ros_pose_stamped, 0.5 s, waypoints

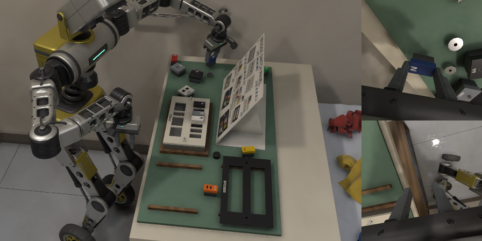R 320 -179 130, 0 0 -100, -94 -34 0, 40. L 342 534 71, -23 8 -97, -32 -95 0, 47. Base. Camera 1015 -1145 1311, -33 66 -67, 89 45 1
right_pose: {position: {x: 0.3199, y: -0.1794, z: 0.1303}, orientation: {x: 0.819, y: -0.573, z: 0.000, w: 0.001}}
right_gripper: {position: 0.0399}
left_pose: {position: {x: 0.3418, y: 0.5338, z: 0.0715}, orientation: {x: -0.979, y: 0.163, z: 0.119, w: 0.020}}
left_gripper: {position: 0.0465}
base: {forward: 0.0000, left: 0.0000, turn_left: 0.000}

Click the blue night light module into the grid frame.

right_pose: {position: {x: 0.3198, y: -0.1796, z: 0.1303}, orientation: {x: 0.819, y: -0.573, z: 0.000, w: 0.001}}
left_pose: {position: {x: 0.3647, y: 0.4483, z: 0.1375}, orientation: {x: -0.957, y: 0.267, z: 0.110, w: 0.029}}
left_gripper: {position: 0.0366}
base: {forward: -0.0001, left: -0.0001, turn_left: 0.000}
